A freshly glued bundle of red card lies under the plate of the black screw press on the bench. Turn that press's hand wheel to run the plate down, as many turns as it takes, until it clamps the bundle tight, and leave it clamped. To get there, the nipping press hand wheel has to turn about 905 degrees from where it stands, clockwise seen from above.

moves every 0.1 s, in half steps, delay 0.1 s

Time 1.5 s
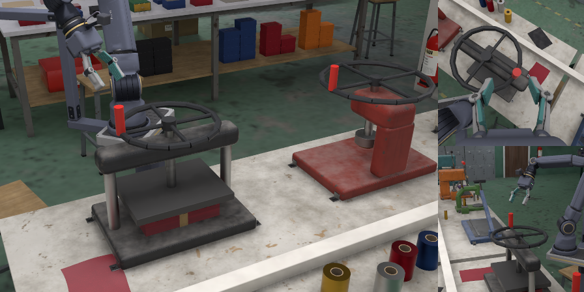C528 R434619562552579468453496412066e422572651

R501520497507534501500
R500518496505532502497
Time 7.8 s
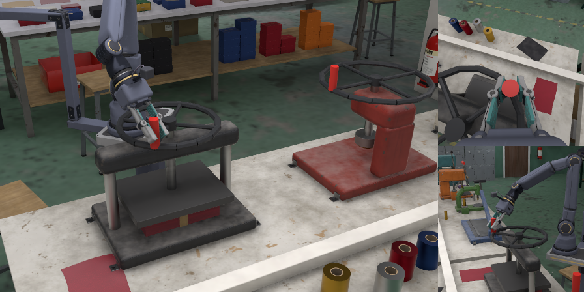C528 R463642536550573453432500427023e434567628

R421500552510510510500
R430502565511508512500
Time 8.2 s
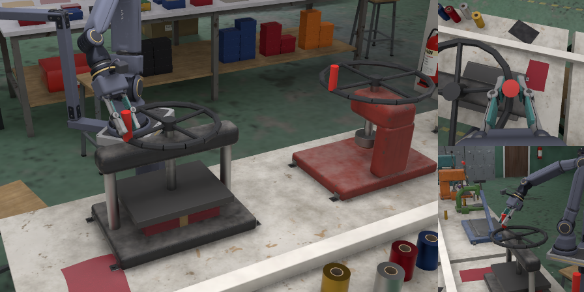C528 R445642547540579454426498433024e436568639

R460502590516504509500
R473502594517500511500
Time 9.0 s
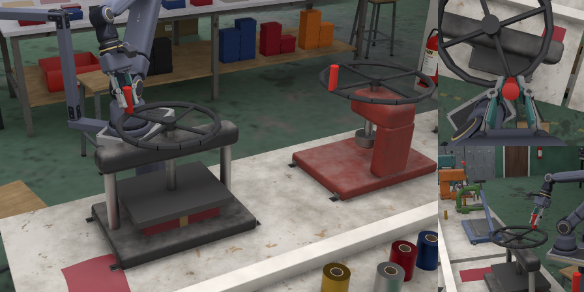C528 R442642586527592472430499429024e449584672

R560502570507462505500
R574502553504460500500
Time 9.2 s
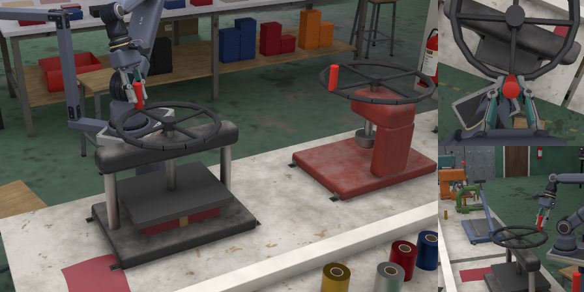C528 R448642594527594477438499421023e450591678

R583500539500462496500
R592500523497466490500
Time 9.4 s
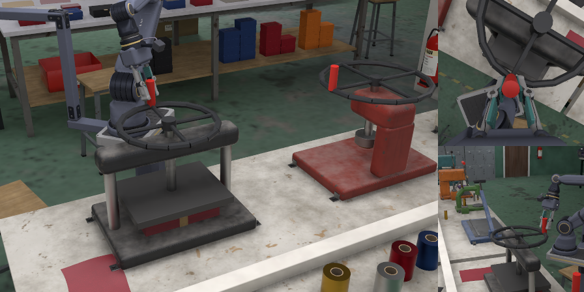C528 R456642599530594482449500414024e448595683

R598500509495472487500e472494499
R600500492493480483500
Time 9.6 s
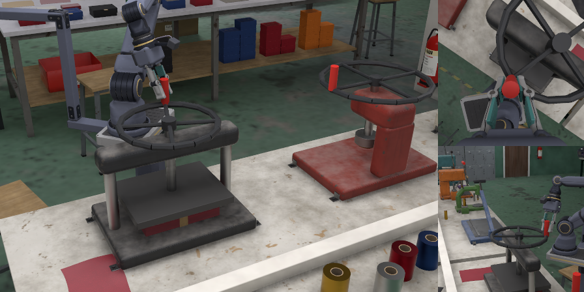C528 R466642601534593484459499409024e446596685

R596500480494488480500
R576498473493494483500
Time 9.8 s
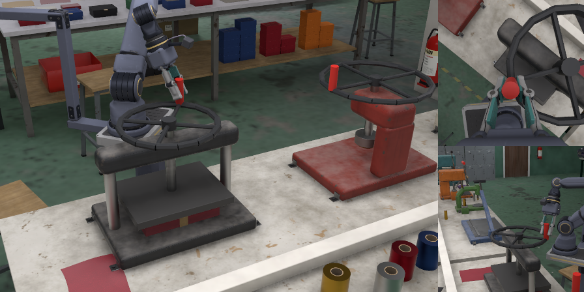C528 R476642600541590485464500407023e444594684

R556498472493498488500
R531498481495498491500
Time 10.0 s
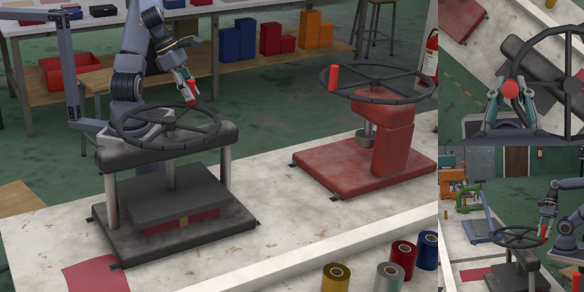C528 R484642597545588484465500406023e444591681

hold
hold
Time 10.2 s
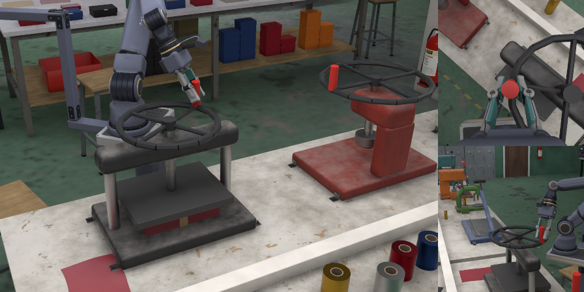C528 R487642596548586483466501406023e444590679

hold
R518498483497502495500
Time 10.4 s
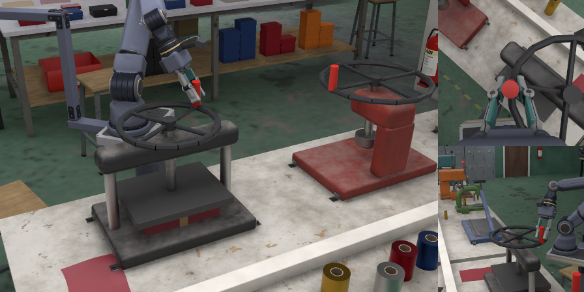C528 R487642596548586483466501406023e444590679

R539498467495502491500
R555498445493504488500
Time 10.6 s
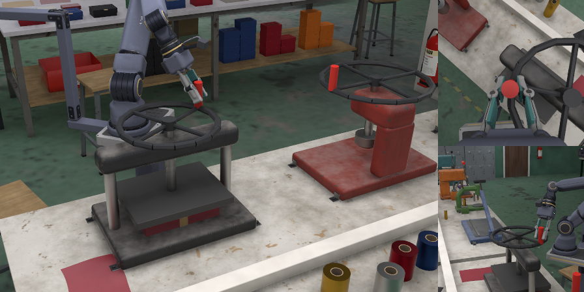C528 R489642594549585482465501406023e445589678

R561498428491504484500
R552496415491506484500
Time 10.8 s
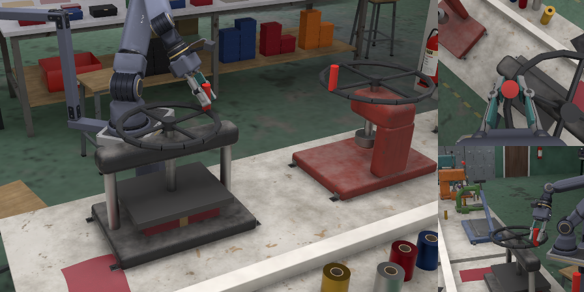C528 R496642588553582479463501407023e446585673

R537496409492508486500
R521496404492510486500
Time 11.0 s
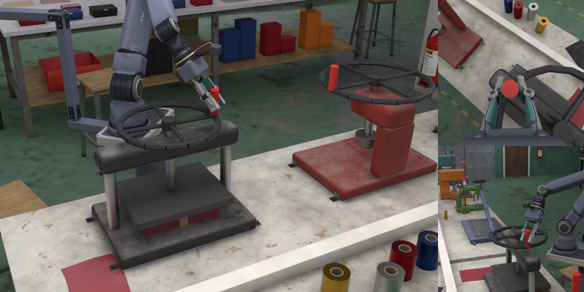C528 R501642579556579476460501408023e448579664

R507496403492510486500
R491496403493512490504
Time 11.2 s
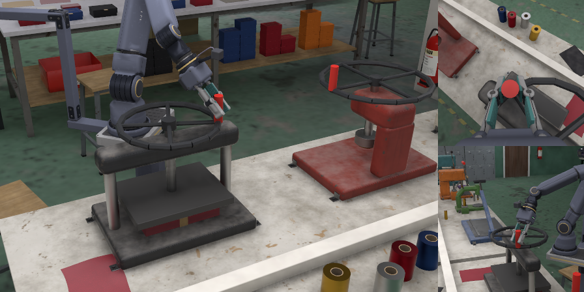C528 R503642569560575472457501410023e448574653

R478496405493514492500
R462498409496512493500
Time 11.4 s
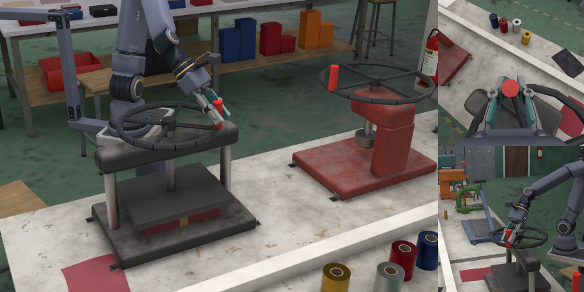C528 R503642559561573468452500412023e446570644

R448498417495512496500
R437498425496514497500
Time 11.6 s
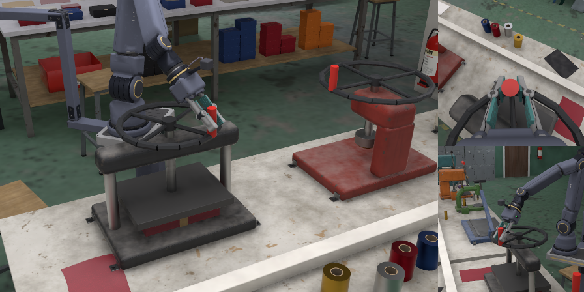C528 R498642549561571464449501414023e443568635

R428498434497514499500
R417498447500512500500
